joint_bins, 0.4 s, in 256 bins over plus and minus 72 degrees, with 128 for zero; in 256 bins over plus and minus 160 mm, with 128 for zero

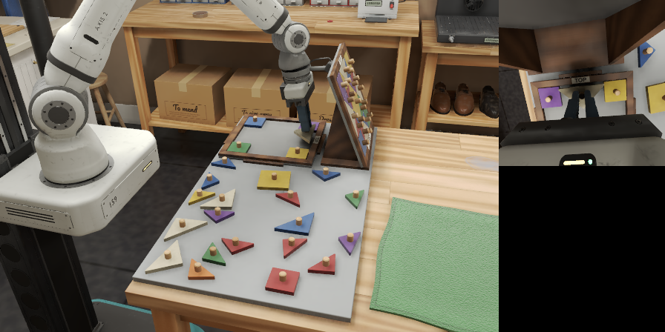R joints -35 32 105 -10 35 42, 529 302 966, 18 0 -98, 1 -100 0, 11. Torso joints 538. Base. Camera 752 -755 1504, -29 80 -52, 95 31 -5

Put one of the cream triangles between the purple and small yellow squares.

128 129 128 128 127 130 0 128 128 128 128
